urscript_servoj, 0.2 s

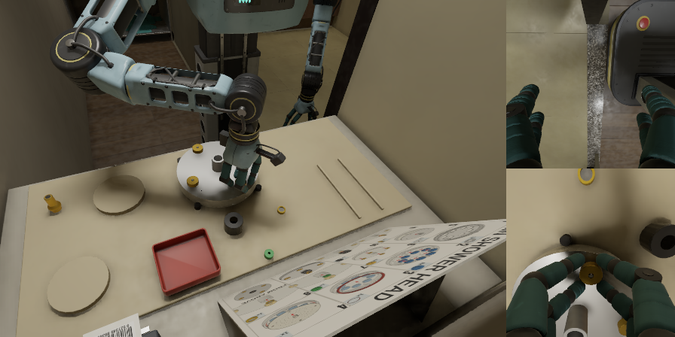R joints 50 45 -67 108 62 -91 109, 431 -171 857, 1 0 -100, 62 -79 0, 12, tips 19 -14 131, 19 14 131, -19 15 131, -19 -14 131. L joints -61 33 -14 98 5 -32 120, 0 310 578, 0 0 -100, 0 -100 0, 112, tips 19 66 131, 19 -66 131, -19 -66 131, -19 66 131. Torso joints 720. Base. Camera 818 -359 1358, -60 33 -73, 41 91 8
servoj([0.8769, 0.7877, -1.1662, 1.8803, 1.0818, -1.5923, 1.8938]) # right
rq_move(228) # right
set_thumb([0.019, -0.014, 0.131]) # right
set_index([0.019, 0.014, 0.131]) # right
set_middle([-0.019, 0.015, 0.131]) # right
set_ring([-0.019, -0.014, 0.131]) # right
servoj([-1.0598, 0.5677, -0.2379, 1.7072, 0.0951, -0.5655, 2.0994]) # left
rq_move(0) # left
set_thumb([0.019, 0.066, 0.131]) # left
set_index([0.019, -0.066, 0.131]) # left
set_middle([-0.019, -0.066, 0.131]) # left
set_ring([-0.019, 0.066, 0.131]) # left
set_torso([0.720])
set_base([0.000, 0.000, 0.0000])

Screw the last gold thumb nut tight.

servoj([0.9420, 0.8066, -1.2453, 1.8772, 1.1244, -1.5480, 1.2735]) # right
servoj([-1.0581, 0.5672, -0.2387, 1.7049, 0.0953, -0.5647, 2.0991]) # left
set_base([0.000, 0.000, 0.0005])
